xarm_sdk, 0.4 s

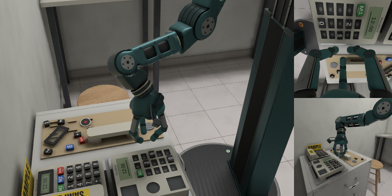R 382 256 84, 4 2 -100, 95 -30 3, 27, tips 0 -22 152, 18 11 152, -19 11 152. Base. Camera 411 914 696, -4 -81 -58, -100 5 0
arm.set_servo_cartesian([382.1, 255.5, 83.9, 178.2, -1.8, 72.6])
arm.set_gripper_position(154)
arm.move_thumb(0.0, -21.7, 152.5)
arm.move_index(18.3, 10.6, 152.0)
arm.move_middle(-19.1, 11.0, 152.4)
base.move(0.0, 0.0, 0.0)

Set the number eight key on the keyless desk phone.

arm.set_servo_cartesian([424.0, 240.1, 82.4, 168.1, -3.7, 100.8])
arm.set_gripper_position(153)
arm.move_thumb(0.0, -21.1, 152.5)
arm.move_index(18.3, 10.7, 152.4)
arm.move_middle(-18.9, 11.0, 152.7)
